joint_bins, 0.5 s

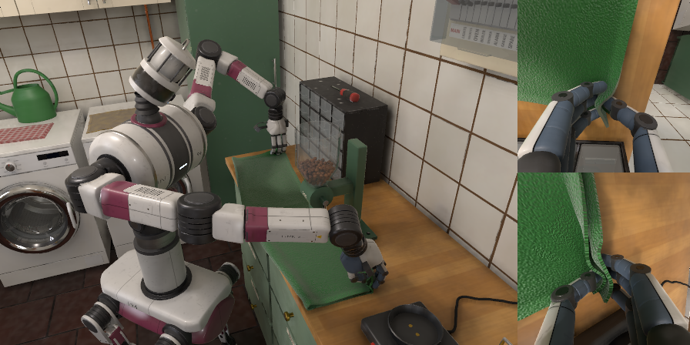R joints 104 3 78 32 -64 -62 -15, 796 -16 912, 24 39 -89, 72 54 43, 2, tips 0 -10 145, 23 1 145, 0 10 149, -23 -3 144. L joints 52 132 114 127 -73 -59 -48, 252 556 912, 0 0 -100, -69 72 0, 5, tips 0 8 143, 23 -5 144, 0 -15 148, -23 -7 145. Torso joints 154. Camera 920 -774 1640, -43 76 -49, 88 47 -6

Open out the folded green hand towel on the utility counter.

126 126 132 120 131 128 120 0 128 128 128 128 128 128 128 128 128 128 128 128 130 130 123 125 128 130 122 0 128 128 128 128 128 128 128 128 128 128 128 128 128
